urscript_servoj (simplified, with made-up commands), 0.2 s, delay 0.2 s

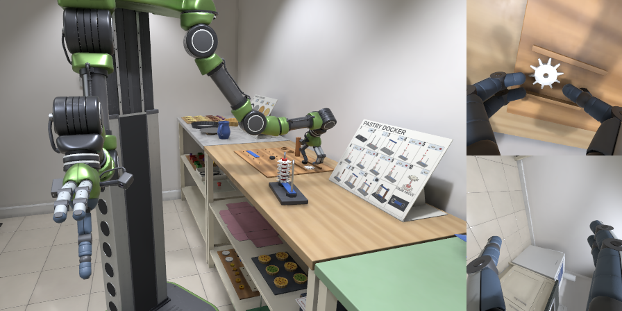R joints 35 9 121 0 -106 -1, 533 -536 227, 74 -51 -45, 37 -25 89, 126, tips 0 -75 146, 12 74 147, -12 74 147. L joints 52 29 68 -40 -106 -81, 362 684 34, 0 0 -100, -93 36 0, 48, tips 0 33 129, 12 -32 131, -12 -32 131. Torso joints 676. Base. Camera 976 -742 482, -58 77 -26, 80 61 1
right: servoj([0.6141, 0.1535, 2.1079, 0.0039, -1.8566, -0.0124])
right: rq_move(0)
right: set_thumb([0.000, -0.075, 0.146])
right: set_index([0.012, 0.074, 0.147])
right: set_middle([-0.012, 0.074, 0.147])
left: servoj([0.9026, 0.5037, 1.1802, -0.6921, -1.8511, -1.4141])
left: rq_move(158)
left: set_thumb([0.000, 0.033, 0.129])
left: set_index([0.012, -0.032, 0.131])
left: set_middle([-0.012, -0.032, 0.131])
set_torso([0.676])
set_base([0.000, 0.000, 0.0000])

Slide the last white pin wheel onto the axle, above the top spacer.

left: servoj([0.9018, 0.5035, 1.1031, -0.6800, -1.7880, -1.3662])
left: rq_move(157)
left: set_thumb([0.000, 0.032, 0.130])
set_base([0.000, 0.000, -0.0001])
